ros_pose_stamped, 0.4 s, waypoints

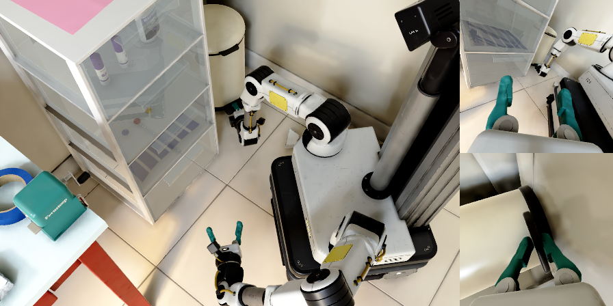R 293 -569 41, 15 -95 -28, -5 28 -96, 10. L 399 70 348, -1 -98 -17, -99 -2 14, 72. Camera 398 540 1559, -3 -51 -86, -99 12 -4
right_pose: {position: {x: 0.2931, y: -0.5694, z: 0.0414}, orientation: {x: -0.063, y: 0.798, z: -0.597, w: 0.045}}
right_gripper: {position: 0.0102}
left_pose: {position: {x: 0.3989, y: 0.0696, z: 0.3478}, orientation: {x: 0.577, y: -0.504, z: 0.419, w: 0.488}}
left_gripper: {position: 0.0720}

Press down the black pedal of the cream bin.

right_pose: {position: {x: 0.2645, y: -0.4560, z: 0.0432}, orientation: {x: 0.017, y: 0.804, z: -0.594, w: -0.014}}
right_gripper: {position: 0.0000}
left_pose: {position: {x: 0.3989, y: 0.0696, z: 0.3477}, orientation: {x: 0.576, y: -0.504, z: 0.420, w: 0.488}}
